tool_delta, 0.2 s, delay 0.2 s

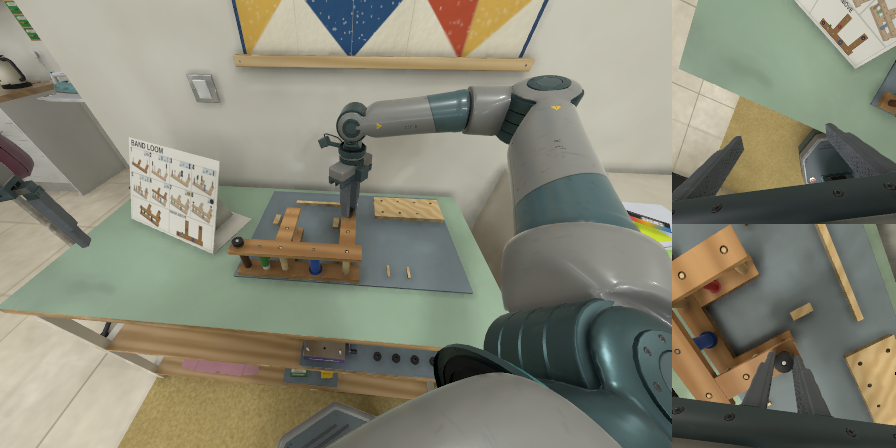R 41 441 530, 0 100 0, 65 0 76, 27. L -568 331 271, 0 100 0, 88 0 47, 128. Base. Head -28 43. Camera 583, 0 69 73, 100 0 0

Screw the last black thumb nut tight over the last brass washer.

R499500502501500568473 L500500500 B500500500
